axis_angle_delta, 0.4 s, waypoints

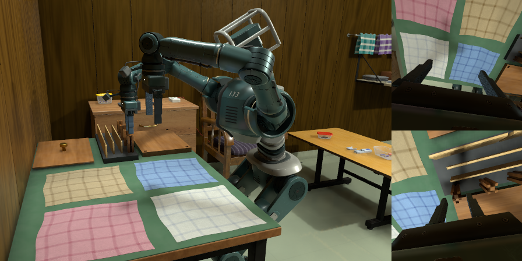R 509 -87 117, 0 0 -100, 3 -100 0, 45. L 483 251 246, 0 0 -100, 0 -100 0, 110. Base. Camera 684 1186 458, -33 -91 -26, -94 33 2

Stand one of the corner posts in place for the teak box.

right position: -0.1 0.0 -1.1; gripper: 4.1
left position: 0.0 0.0 0.0
base: 0.0 0.0 0.0
